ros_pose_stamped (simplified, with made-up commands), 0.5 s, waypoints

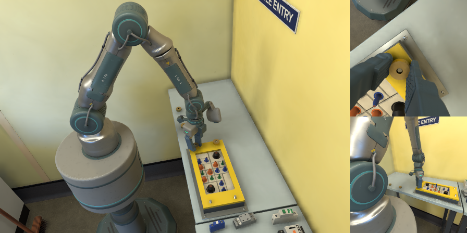R 413 -160 60, 0 0 -100, 94 35 0, 26. Base. Camera 40 -889 973, 27 69 -67, 89 -45 -11
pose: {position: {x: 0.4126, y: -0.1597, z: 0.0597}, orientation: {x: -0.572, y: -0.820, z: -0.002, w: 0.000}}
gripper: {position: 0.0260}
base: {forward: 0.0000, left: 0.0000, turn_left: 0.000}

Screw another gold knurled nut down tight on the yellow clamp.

pose: {position: {x: 0.4110, y: -0.1717, z: 0.0594}, orientation: {x: -0.883, y: -0.470, z: -0.001, w: 0.000}}
gripper: {position: 0.0002}
base: {forward: 0.0002, left: 0.0001, turn_left: 0.000}
